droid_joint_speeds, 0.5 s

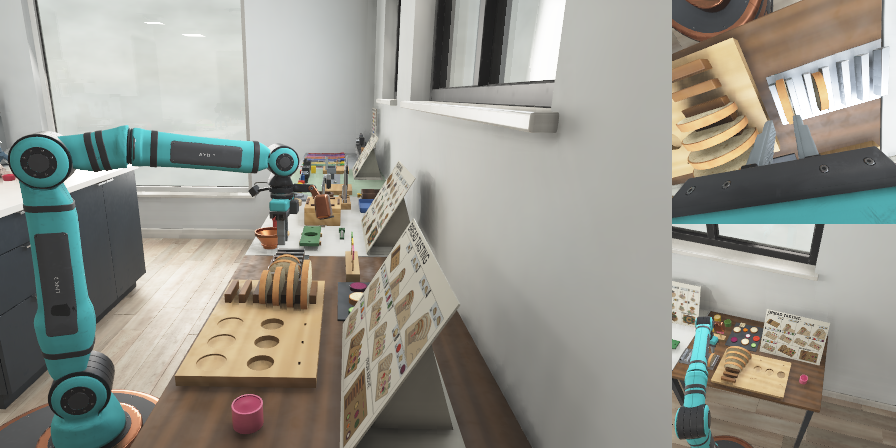R joints 1 -5 102 0 83 25, 609 -5 128, 0 0 -100, 44 90 0, 26. Base. Camera 318 -1196 520, 34 90 -27, 94 -35 1

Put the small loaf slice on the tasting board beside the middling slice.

[-0.01, 0.01, 0.02, -0.01, -0.03, -0.06, 0.76, 0.000, 0.000, 0.000]
